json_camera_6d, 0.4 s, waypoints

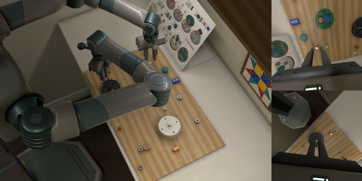R -145 -63 1720, 2 52 86, 46 -77 45, 12. L 71 -152 1814, 3 52 85, -94 30 -15, 29. Base. Camera 1534, -2 -52 -86
{"right": {"position": [-0.145, -0.063, 1.720], "rotation": [-0.888, -0.382, 0.257, 0.459, -0.766, 0.450], "gripper": 0.012}, "left": {"position": [0.071, -0.152, 1.814], "rotation": [0.333, 0.801, -0.498, -0.943, 0.297, -0.153], "gripper": 0.029}, "base": [0.000, 0.000, 0.000]}

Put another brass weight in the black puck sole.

{"right": {"position": [-0.146, -0.058, 1.729], "rotation": [-0.893, -0.374, 0.252, 0.450, -0.770, 0.452], "gripper": 0.010}, "left": {"position": [0.072, -0.145, 1.827], "rotation": [0.333, 0.801, -0.498, -0.943, 0.297, -0.153], "gripper": 0.029}, "base": [0.000, 0.000, 0.000]}
